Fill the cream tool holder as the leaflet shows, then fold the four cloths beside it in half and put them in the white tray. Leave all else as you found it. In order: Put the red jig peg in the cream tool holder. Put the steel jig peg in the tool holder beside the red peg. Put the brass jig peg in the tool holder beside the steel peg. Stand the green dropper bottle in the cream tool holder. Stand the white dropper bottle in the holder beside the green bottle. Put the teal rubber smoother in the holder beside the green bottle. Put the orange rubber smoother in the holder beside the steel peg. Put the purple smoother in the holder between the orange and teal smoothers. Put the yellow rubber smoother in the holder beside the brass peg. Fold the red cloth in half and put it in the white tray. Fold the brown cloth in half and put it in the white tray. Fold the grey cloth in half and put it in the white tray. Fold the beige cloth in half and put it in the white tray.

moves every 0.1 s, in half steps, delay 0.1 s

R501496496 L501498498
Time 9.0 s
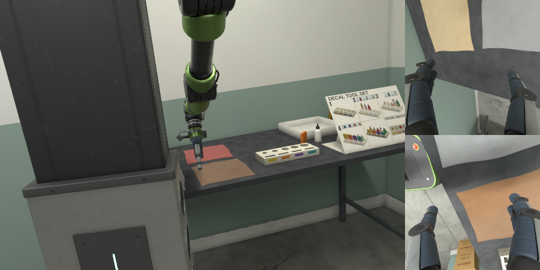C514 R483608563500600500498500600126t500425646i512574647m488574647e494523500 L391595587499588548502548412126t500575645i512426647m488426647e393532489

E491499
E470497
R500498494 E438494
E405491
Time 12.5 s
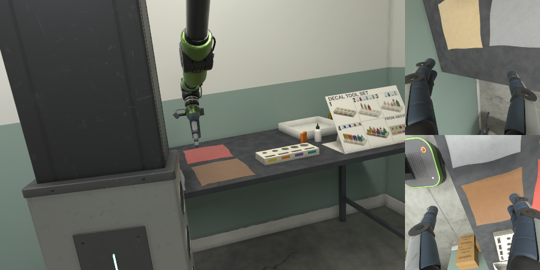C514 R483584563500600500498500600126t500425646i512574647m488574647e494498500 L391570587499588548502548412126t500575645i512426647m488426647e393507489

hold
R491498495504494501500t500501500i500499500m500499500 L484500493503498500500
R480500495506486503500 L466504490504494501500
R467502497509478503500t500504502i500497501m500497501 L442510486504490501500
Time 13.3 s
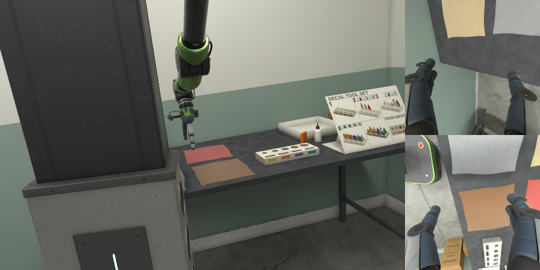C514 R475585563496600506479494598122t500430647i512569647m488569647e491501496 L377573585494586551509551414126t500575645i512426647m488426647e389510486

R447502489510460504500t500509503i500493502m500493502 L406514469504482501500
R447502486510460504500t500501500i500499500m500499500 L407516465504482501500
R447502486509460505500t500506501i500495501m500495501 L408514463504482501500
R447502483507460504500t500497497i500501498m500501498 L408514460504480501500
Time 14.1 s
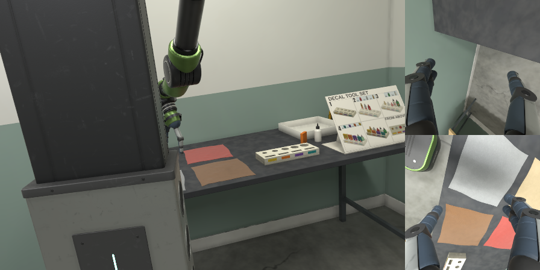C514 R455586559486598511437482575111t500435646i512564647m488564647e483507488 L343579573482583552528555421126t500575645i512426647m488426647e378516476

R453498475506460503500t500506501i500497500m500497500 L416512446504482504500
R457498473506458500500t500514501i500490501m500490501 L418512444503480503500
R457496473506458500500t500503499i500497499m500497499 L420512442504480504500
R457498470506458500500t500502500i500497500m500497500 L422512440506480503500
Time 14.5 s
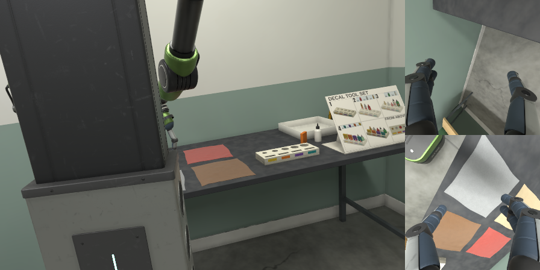C514 R447586555483598511420480557095t500445647i512557648m488557648e479510483 L328581563475582552535558426126t500575645i512426647m488426647e374518470

R458496469503460500500t500505500i500495500m500495500 L423512436506480503500
R461496469504460498500t500500499i500501500m500501500 L426510433506480503500
R462496467504460498500t500503500i500498500m500498500 L429510430503480503500
R464496466503458497500t500497499i500501499m500501499 L430510428503482503500
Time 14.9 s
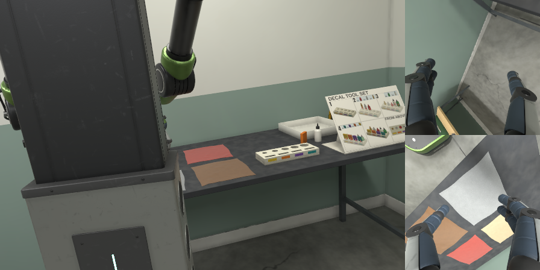C514 R439586550481598509409479535091t500447646i512555647m488555647e477513478 L314583553468579552543561433126t500575645i512426647m488426647e371521463

R465494464503458497500t500499499i500498499m500498499 L431510427504482504500
R468494461501458496500t500503500i500499500m500499500 L434510424504480504500
R469494463503460497500t500502500i500498500m500498500 L438510423504480504500
R472492463503460494500t500504500i500497500m500497500 L441508420504480504500
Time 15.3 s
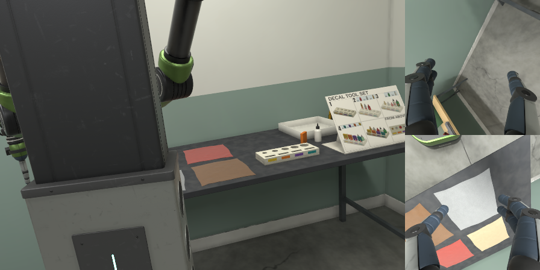C514 R433585544481598505402481510089t500447646i512554647m488554647e475515473 L302586540461578549549563440126t500575645i512426647m488426647e370523457

R473494461503460494500t500507500i500494500m500494500 L442508418504480504500
R473492461503460494500t500502500i500499500m500499500 L445508415503480506500
R476492461501460493500t500507500i500495500m500495500 L447508414502478504500
R479490461503460491500t500499500i500499500m500499500 L451508412502478504500
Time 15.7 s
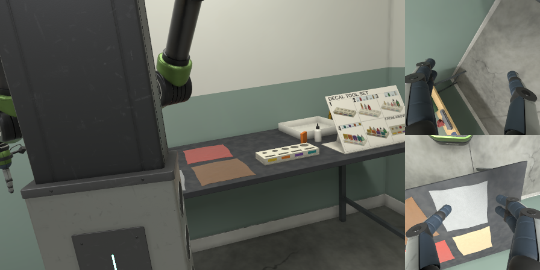C514 R428584538484599502402484486081t500452646i512550647m488550647e474518467 L291587526454576546554565447126t500575645i512426647m488426647e370525450

R479490461503460491500t500500499i500497500m500497500 L452506411504478504500
R482490461503460491500t500498500 L456506409504480504500
R483490459501460490500t500501500i500497500m500497500 L459506406503480506500
R485488461502460489500t500505500 L462504406503480506500
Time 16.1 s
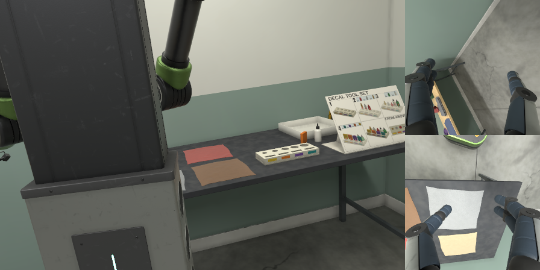C514 R424583531489599500408490463078t500452645i512547647m488547647e473520462 L283589511447574542559568456126t500575645i512426647m488426647e371527444

R488488461502462489500t500503500i500497500m500497500 L466506408503478506500
R489488465502464489500t500504500i500497500m500497500 L472504413502480504500
R492488468501468490500t500508500i500493500m500493500 L476504420502482504500
R496490475503474491500t500502500i500499500m500499500 L483502437502486504500
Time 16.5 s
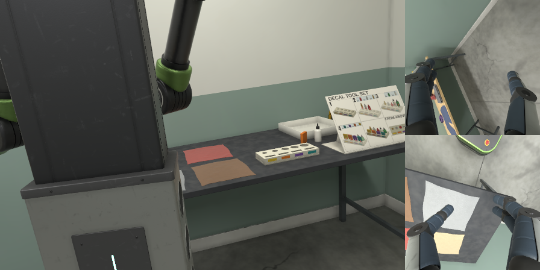C514 R421581525496600500418497443070t500457645i512544647m488544647e473522457 L276590495440572536562570464126t500575645i512426647m488426647e373529438

R497492480503482494500t500498500 L489500454500490503500
R500494489501490496500i500502500m500502500 L495498473
L500498486
hold
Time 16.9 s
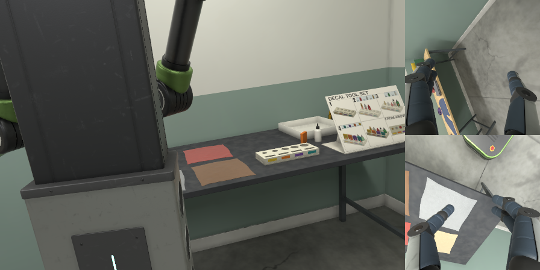C514 R421580522500600500425500434069t500457645i512543647m488543647e474523454 L274591487437571533563571468126t500575645i512426647m488426647e375529436

hold
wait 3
R503498497 L503496497
R504498496
L503496497
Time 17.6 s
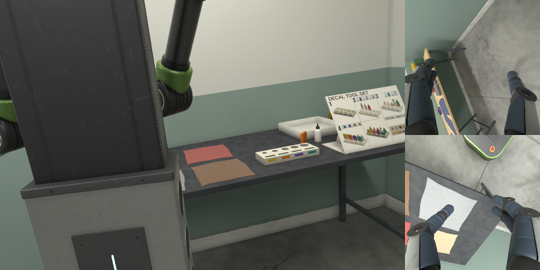C514 R421580522500600500425500434069t500456645i512543647m488543647e474523454 L274591487437571532563571468126t500575645i512426647m488426647e375530435

hold
hold
hold
B501498501
B502494502
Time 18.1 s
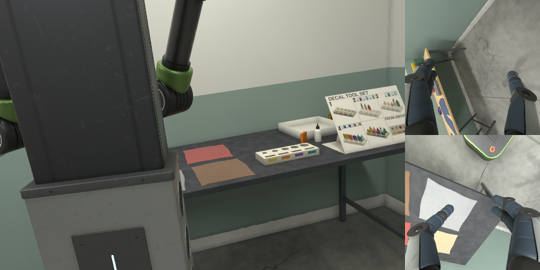C514 R421580522500600500425500434069t500456645i512543647m488543647e474523454 L274590487437571532563571468126t500575645i512426647m488426647e375530435

B503490503
B504485504
L507494498501500501500 B506481505
B508476507
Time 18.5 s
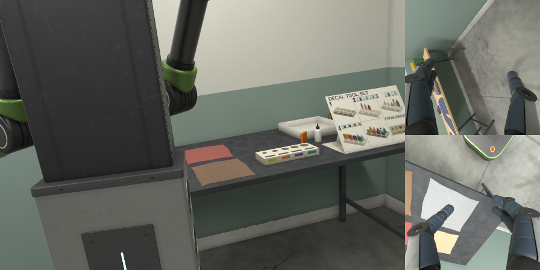C514 R424580523500600500425500434069t500456645i512543647m488543647e477523455 L278591487437571532563571468126t500575645i512426647m488426647e379530436

B509473508
B510469510
B511465511
B513461512
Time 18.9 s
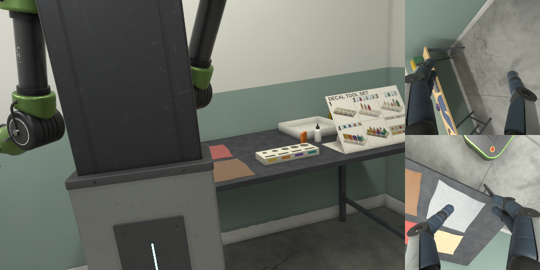C514 R434580527500600500427500432069t500456645i512543647m488543647e487523460 L288590487436570530564571471126t500575645i512426647m488426647e390530438

R503498497 B514458512
B515455513
B516451515
B517448516
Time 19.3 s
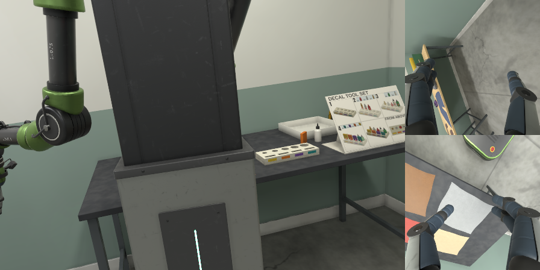C514 R447580533500600500430500429069t500456645i512543647m488543647e503523468 L304590487435570528565571473126t500575645i512426647m488426647e406530442

B518445517
B519442517
B520439518
B521437519
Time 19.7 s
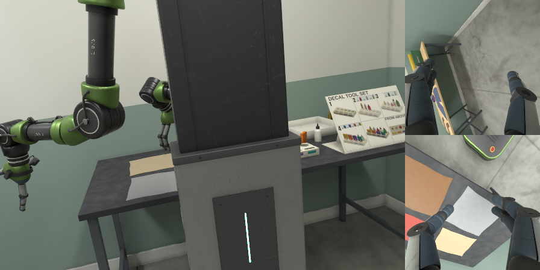C514 R465580541500600500433500425069t500456645i512543647m488543647e523523479 L324590488433570525566571476126t500575645i512426647m488426647e427530448

B522436520
B522434520
B522432520
B523430521
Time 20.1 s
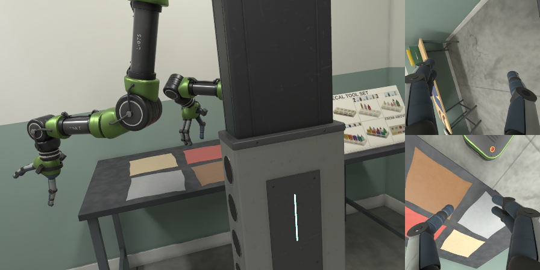C514 R484580552500600500438500422069t500456645i512543647m488543647e546523493 L347590491432570521568571480126t500575645i512426647m488426647e452530457

B524429522
B525428522
B525428522
B524427522
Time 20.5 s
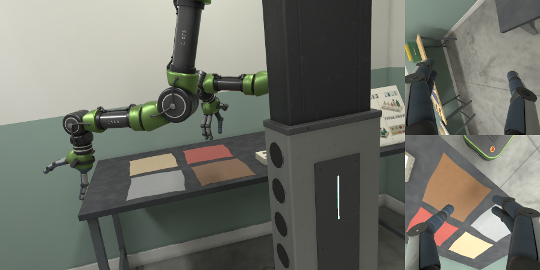C514 R505579565500600500443500418069t500456645i512543647m488543647e570523510 L372590495431570516569571485126t500575645i512426647m488426647e479530468

B524427522
B524427522
B525428522
B524428521
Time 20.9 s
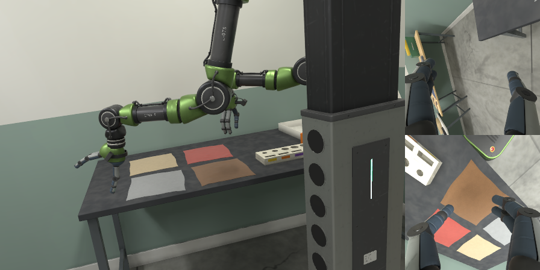C514 R525579580500600500449500414069t500456645i512543647m488543647e594523529 L397590501430570512570571489126t500575645i512426647m488426647e505530481

B524429521
B523430521
B523432521
B522433520
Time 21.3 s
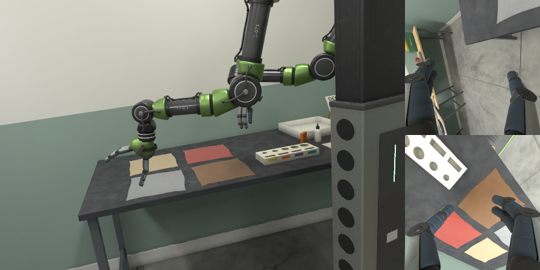C514 R544580596500600500454500411069t500456645i512543647m488543647e616523550 L421590509429570507570571494126t500575645i512426647m488426647e531530496

B522435520
B521437519
B520439519
B519441518
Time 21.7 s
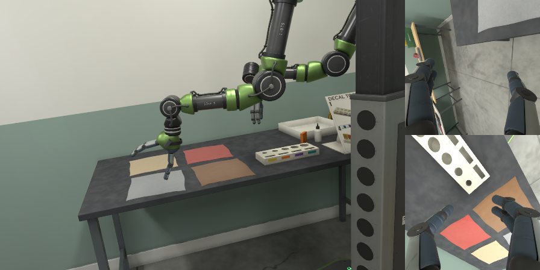C514 R560580611500600500459500409069t500456645i512543647m488543647e634523570 L442590517429570503570571498126t500575645i512426647m488426647e553530511

B519444517
B518448515
B516451515
B515454514
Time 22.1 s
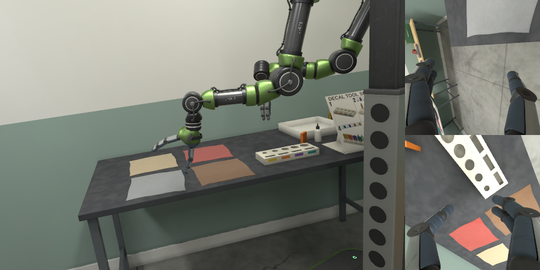C514 R573580625500600500464500407069t500456645i512543647m488543647e650523588 L460590526429570500570571501126t500575645i512426647m488426647e571530525

B514457513
B513460512
B512464511
B510468510
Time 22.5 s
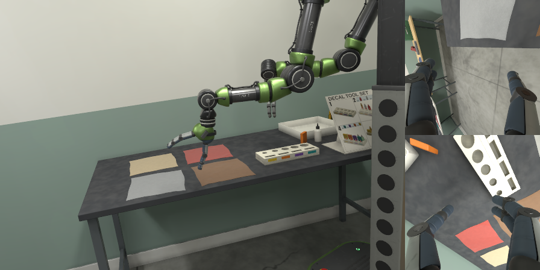C514 R583580636500600500468500405069t500456645i512543647m488543647e661523602 L473590532429570497570571504126t500575645i512426647m488426647e585530536

B509472508
B508476507
B507480506
B505484505
